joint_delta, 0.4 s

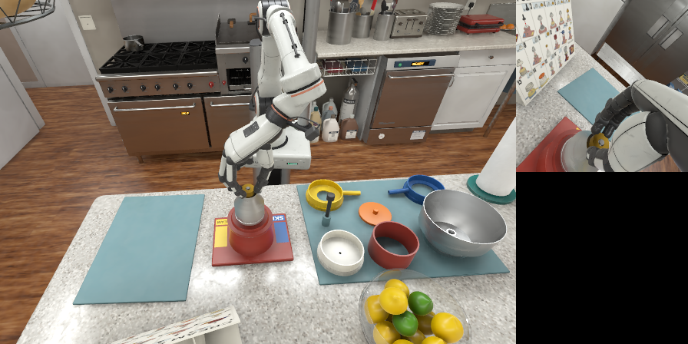R joints -12 9 94 -66 91 67, 616 -21 1149, 1 -1 -100, 30 -95 1, 23, tips 24 45 176, 34 86 177, 9 92 178, -14 61 79, -31 59 72. Torso joints 529. Base. Camera 1152 64 1653, -76 -9 -64, -9 100 -3

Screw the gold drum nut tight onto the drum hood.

R507463536528429448504t499498500i500501500m500501500r500500500l501500501 B500500500
